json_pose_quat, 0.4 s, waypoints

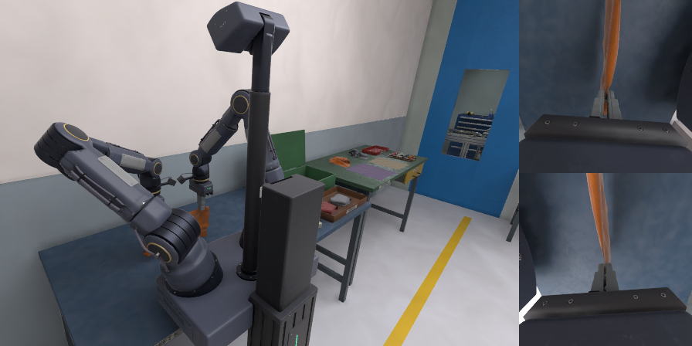R 387 -98 979, 0 0 -100, 100 0 0, 2. L 388 113 979, 0 0 -100, -100 1 0, 5. Base. Camera -515 498 1523, 65 -68 -33, -71 -70 6
{"right": {"position": [0.387, -0.098, 0.979], "rotation": [0.000, -0.708, -0.706, 0.000], "gripper": 0.002}, "left": {"position": [0.388, 0.113, 0.979], "rotation": [0.001, 0.705, -0.709, -0.001], "gripper": 0.005}, "base": [0.000, 0.000, 0.000]}

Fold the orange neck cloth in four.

{"right": {"position": [0.387, -0.098, 0.992], "rotation": [0.002, -0.709, -0.705, 0.000], "gripper": 0.000}, "left": {"position": [0.388, 0.112, 0.992], "rotation": [0.001, 0.704, -0.710, -0.001], "gripper": 0.000}}
